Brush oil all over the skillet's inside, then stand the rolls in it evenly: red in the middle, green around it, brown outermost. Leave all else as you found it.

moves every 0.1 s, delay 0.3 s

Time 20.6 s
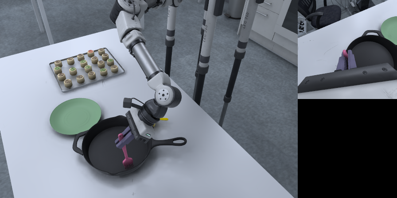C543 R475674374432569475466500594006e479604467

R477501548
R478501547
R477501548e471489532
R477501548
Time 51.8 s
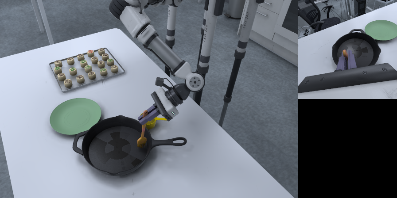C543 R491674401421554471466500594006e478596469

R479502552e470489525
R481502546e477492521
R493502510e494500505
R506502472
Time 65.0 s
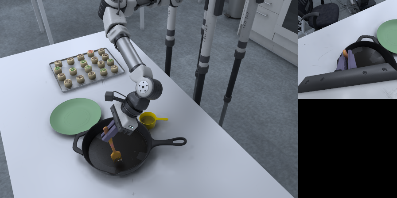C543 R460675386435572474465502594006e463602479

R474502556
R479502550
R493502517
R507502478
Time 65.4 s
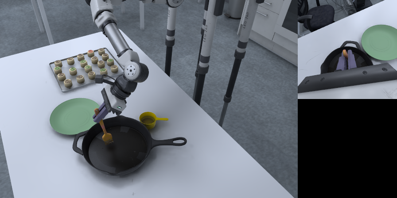C543 R450675407436572475465502594006e450596496

R515502452
R515502446
R513502446
R512502446
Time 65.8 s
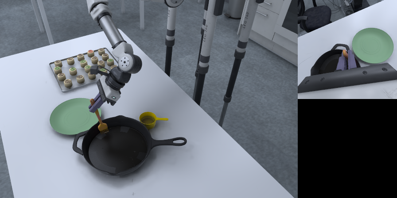C543 R446675415435572476466500594006e447593502

R512502445
R512502445
R515502447
R515502454
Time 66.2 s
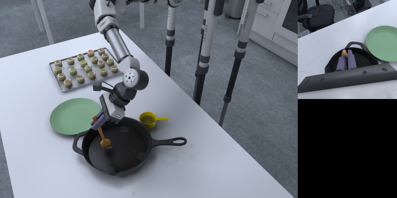C543 R451675394435572478466498594006e458599485

R505502489
R490502526
R476502550e454485539
R469502555
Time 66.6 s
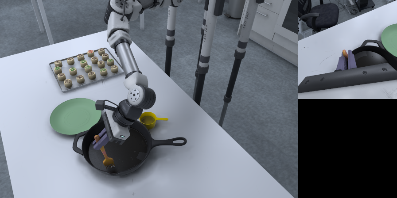C543 R457675373434572478466498594006e473607471

R469502553
R469502553
R472502555
R477502550
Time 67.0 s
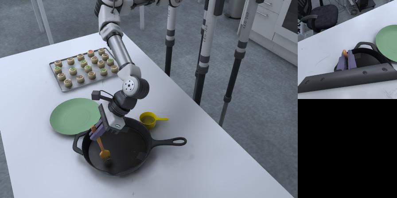C543 R450675387435572475465502594006e460602483

R493502513
R507502472
R514502446
R513502440
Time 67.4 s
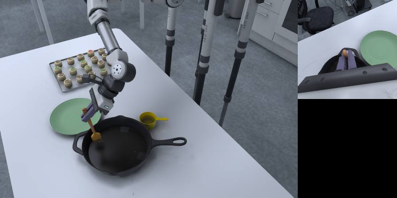C543 R440675407436572475465502594006e448596500

R514502440
R514502448
R504502485
R489502525
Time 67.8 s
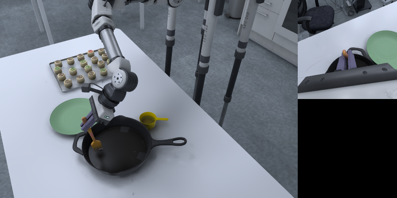C543 R443675392435573478466498594006e456600487

R478502551
R477499555
R490481537501500503500e481480530
R504461519499501506500
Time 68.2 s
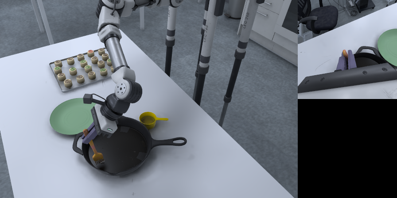C543 R445675384435572475465501594006e461603482

R519454512498501507500
R528463516498501506500
R537480522
R542494527500500501500e501491503
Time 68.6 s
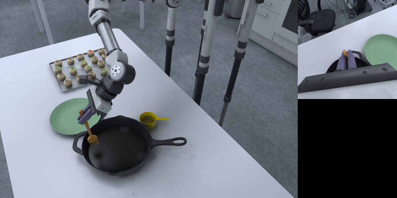C543 R440668399433570475465500594006e452594494

R545501529e497506501
R543502527e497510499
R528501518e500506497
Re501501498
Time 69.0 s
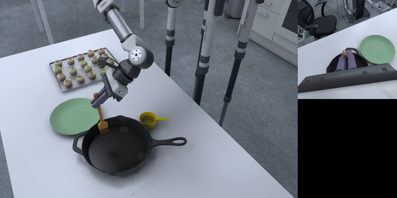C543 R454658407429565474466500594006e453586496

hold
hold
R500501500
hold
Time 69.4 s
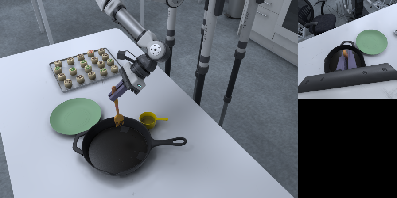C543 R466658415429565474466500594006e453588496

R501501500
hold
hold
hold
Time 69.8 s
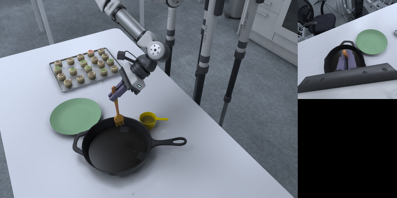C543 R466658415429566474466500594006e453588496

R519501512500500501500
R538501524500500502500
R550500531
R549500531500500502500e513503482
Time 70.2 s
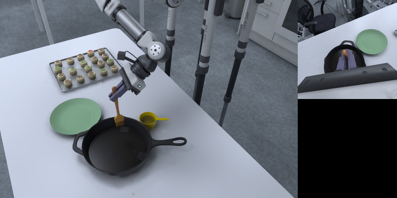C543 R466658415429566474466500594006e453588496

R546505528500500502500e515505479
R540511524e522497477
R525521515500501501500e519499480
R510529506
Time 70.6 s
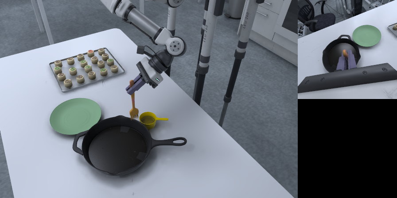C543 R483658425428564473465500594006e457588491

R501535501
R499533500
R500521500
R500504500
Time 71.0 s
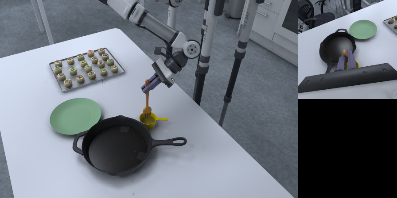C543 R494666432426562474466500594006e463589483

R500479500
R499459497
R496455484499500501500
R493466468499500503500
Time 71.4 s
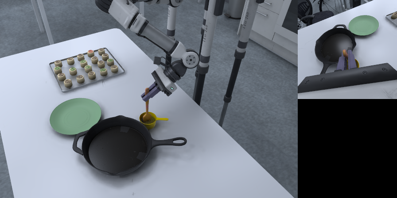C543 R494674432427563474466500594006e464594480

R489482453499500504500
R487494445498500504500
R486501444498499504500
R487505447498499504500
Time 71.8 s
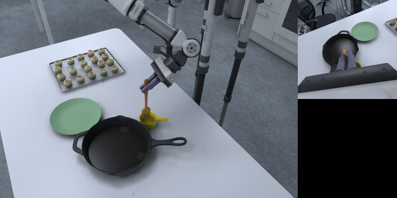C543 R492659426426561473466500594006e465585483

R491518462499499503500
R495531478499500502500
R498540492
R499539498e502526492
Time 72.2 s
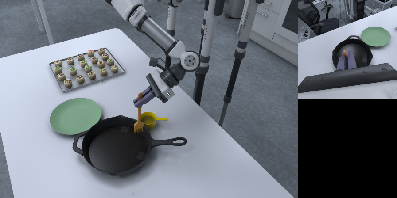C543 R487658404422557472466499594006e471588477

R500525500e500517496
R500510500e499508499
hold
hold
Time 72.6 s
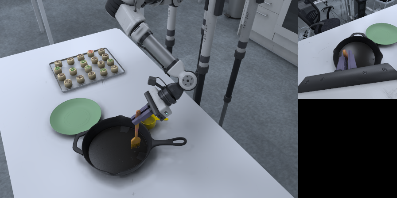C543 R485672399421555472466499594006e474598471

hold
hold
R505503485
R510503470
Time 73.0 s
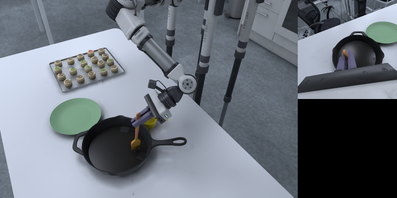C543 R485674399421554472466500594006e474599471

R514503460
R512503465
R503503489
R493503516
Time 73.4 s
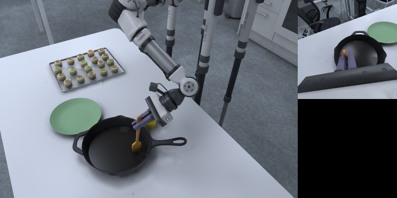C543 R487674394421555473466498594006e478601468

R486503533
R485503534
R494503510
R505503481
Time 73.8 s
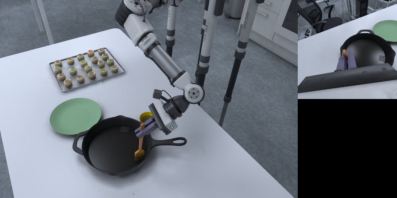C543 R489674388421554471466501594006e481602466

R512503463
R512503462
R503503489
R492503517
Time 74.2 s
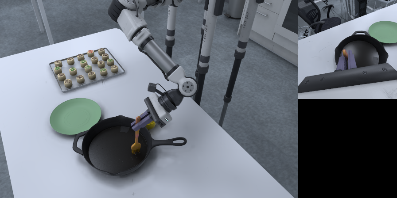C543 R486674393421555473466498594006e478600469

R485503536
R483502539e470492520
R489498527e481493514
R493495515
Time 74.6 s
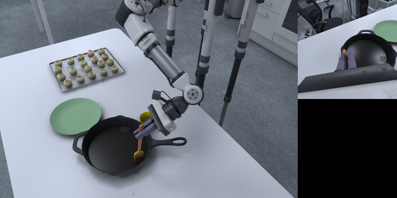C543 R488674387421554471466501594006e481602466

R490494519
R482496533
R477499543
R478501541
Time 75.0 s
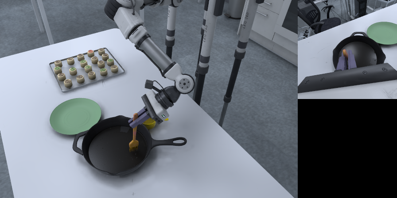C543 R483673398422555471466500594006e473598472

R486504526
R493507513
R494507515
R489503526
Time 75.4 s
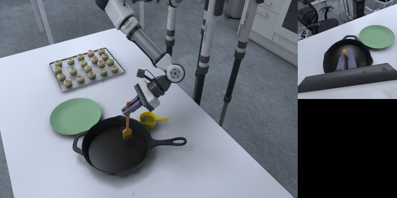C543 R475672413422555471466500594006e463593482

R485502536501500501500
R485502533
R494502509
R504502482
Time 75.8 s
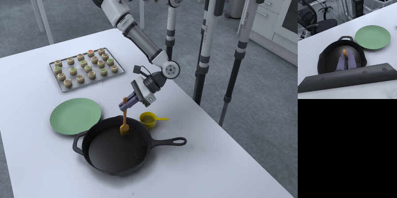C543 R472674420422555471466501594006e459592486

R510502466
R511502466
R502502490e500507497
R493502516e487499514
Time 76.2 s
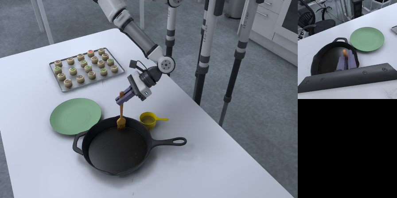C543 R470674425421555472466499594006e457590489

R485502534
R485502534
R494502509
R505502481
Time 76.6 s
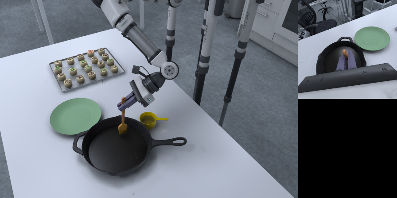C543 R471674420421555471466500594006e459592486

R511502465
R512498462499500499500
R504481473499499496500
R497461487501499493500
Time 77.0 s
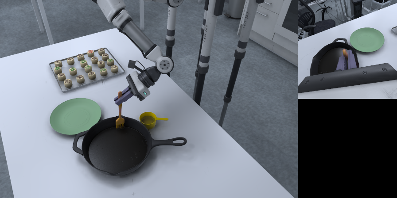C543 R468674425421555472466499594006e457591489

R505456505502500493500
R521467517502500495500
R535484526501500498500
R542495531
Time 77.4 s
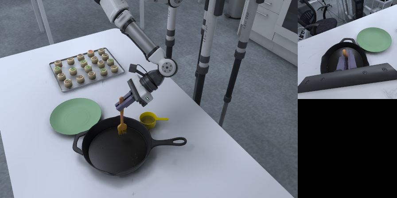C543 R470667414424559472466499594006e459588487

R545501534e509503488
R543502532
R528503521
R512501509
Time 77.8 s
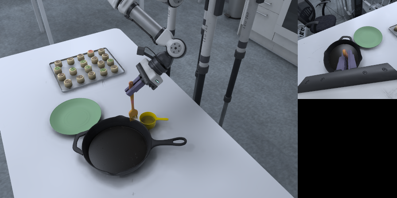C543 R482658423427562473466500594006e461581490

hold
hold
hold
hold
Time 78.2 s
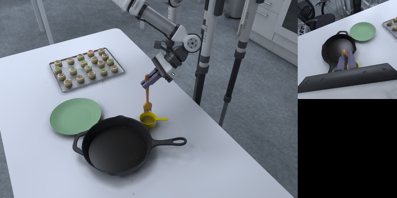C543 R494658432427562473466500594006e464583486

R500517499
R500533499
R500542499500500501500
R500538499
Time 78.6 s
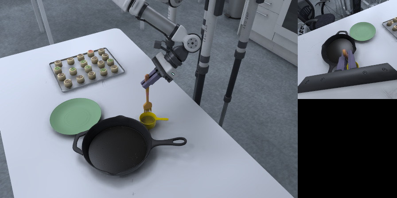C543 R494658432427563473466500594006e464583486

R500524500
R500510500
hold
hold
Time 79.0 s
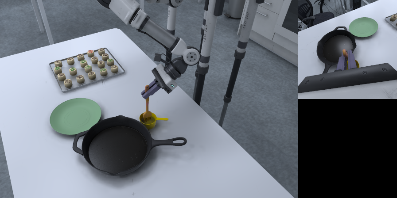C543 R494673432426562474466499594006e465591480

R500502500
hold
R500491500
R500469500
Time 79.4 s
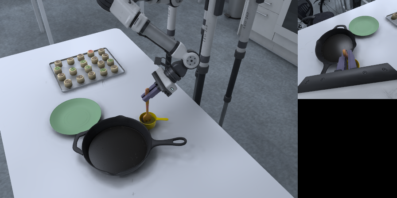C543 R494675432426561473466500594006e466593479

R492454498
R475459495
R458475491e479482532
R446489487
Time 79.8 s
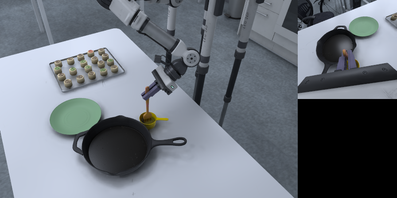C543 R494670432426562473466500594006e465589481

R446501487e477503528
R453514489e477520520
R468526492499499500500e482527510
R484536496e491527498
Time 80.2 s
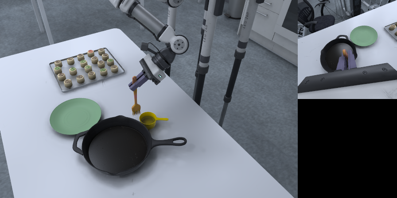C543 R479658428426562474466499594006e458581493

R492533502e496520496
R489519509e494508506
R479505509500500500500e491498516
R469499502e491498517
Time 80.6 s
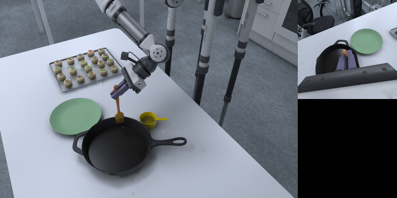C543 R465667425426562473466500594006e451589498

R463500491
R463500482
R466500476
R469499472
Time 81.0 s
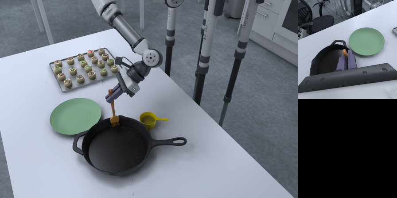C543 R458672427427562472465502594006e448591502

R472499469
R476500466
R479500463
R483500460
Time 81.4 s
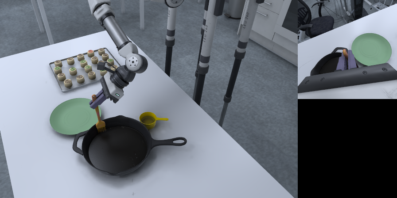C543 R444672418427563473465501594006e447592503

R489499458
R495499457
R502499456
R510499456
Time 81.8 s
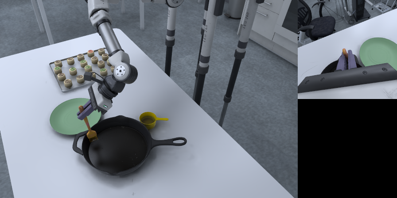C543 R437672404427563474466500594007e450596496

R517500459
R525500462
R530500467
R536500471
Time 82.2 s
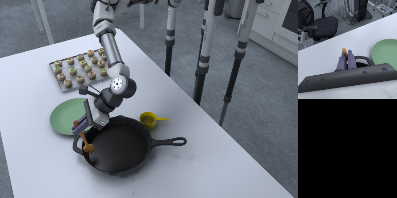C543 R437672387426563475466498594006e459602484

R538500478497500500500
R542500484
R543501491
R545501497
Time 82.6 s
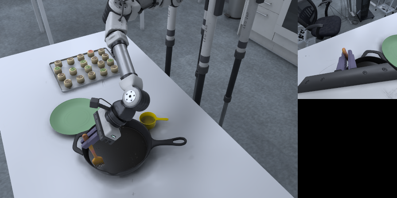C543 R448672373426562475466497594006e471607472

R543501503
R542500508
R540501514
R539501520
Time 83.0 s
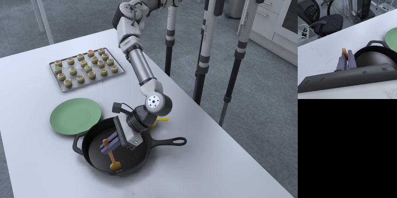C543 R465672369425561474466499594006e480608466

R537502525499500497500
R533502529
R529502533
R525502536
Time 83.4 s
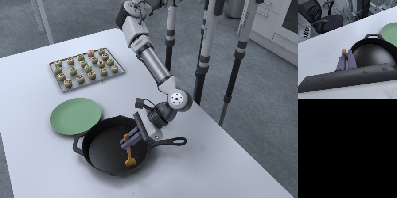C543 R480671375424559473466499594007e483605465

R521502538
R517501541
R511501543
R505502546
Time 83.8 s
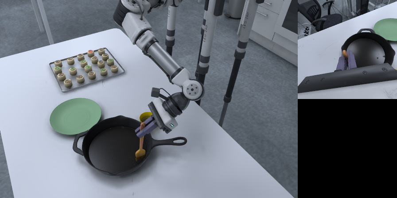C543 R491671387424559472465500594007e480602467

R497502546502500498500
R489502545
R481501542
R474501538
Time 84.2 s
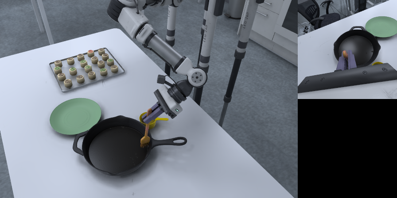C543 R495671403425560471465502594006e474598471

R469501533
R464501528
R461500521
R458500514e475498532
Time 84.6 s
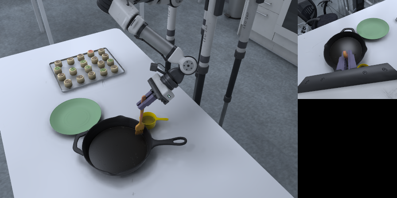C543 R488672419426560471465502594006e464594480

R457500507e478501530
R456500502
R456500496
R458499491
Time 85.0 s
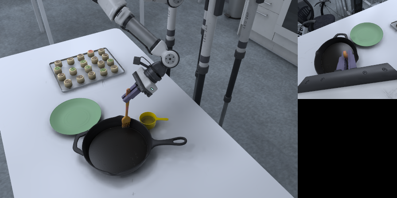C543 R473672428426561472465501594006e454591493

R468491488
R484471489e504479506
R504460494e512470499
R528465499
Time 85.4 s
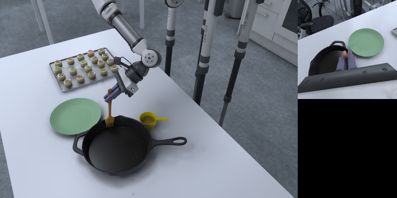C543 R457672427427562472465501594006e448590503

R543481505
R549493509
R551499511
R552502511
